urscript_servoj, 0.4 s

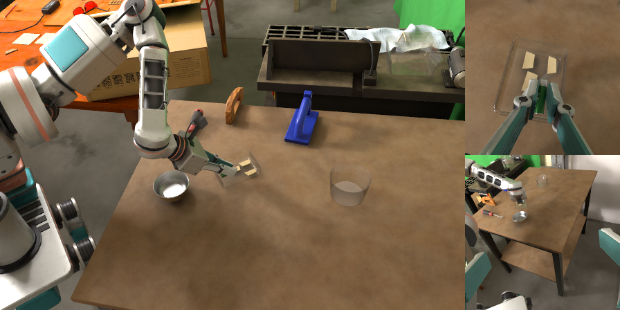R joints 104 39 -22 125 -99 101 -11, 389 -96 1274, 23 86 -46, 97 -24 5, 144. L joints 12 114 -16 128 -149 100 95, 431 661 880, 11 66 -74, 99 -16 0, 13. Torso joints 179. Camera 1114 321 1712, -62 33 -71, 54 84 -8
servoj([1.8230, 0.6856, -0.3789, 2.1758, -1.7310, 1.7638, -0.1875]) # right
rq_move(0) # right
servoj([0.2151, 1.9908, -0.2777, 2.2378, -2.6059, 1.7495, 1.6495]) # left
rq_move(232) # left
set_torso([0.179])

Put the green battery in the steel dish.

servoj([1.8230, 0.6851, -0.3800, 2.1755, -1.7316, 1.7637, -0.1874]) # right
servoj([0.3146, 2.0555, -0.2844, 2.2417, -2.5109, 1.7608, 1.5790]) # left
rq_move(255) # left
